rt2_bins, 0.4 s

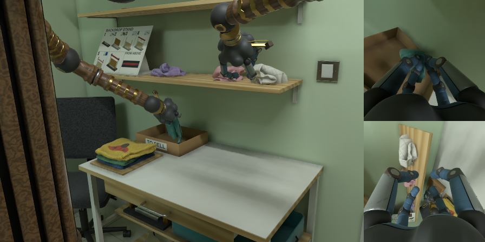R 683 -204 478, 77 16 -61, -57 61 -56, 49, tips 0 -34 179, 35 0 179, 0 34 179, -35 0 179. L 914 325 177, 87 25 -42, 45 -5 89, 4, tips 0 11 182, 12 -2 182, 3 -13 180, -11 2 181. Base. Camera -357 -725 617, 76 59 -28, 61 -79 -4

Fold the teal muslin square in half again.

0 128 128 128 128 128 128 191 128 128 128 128 128 128 128 128 128 128 128 128 125 122 126 148 146 101 255 128 128 128 128 128 128 128 128 128 128 128 128 128 128 128
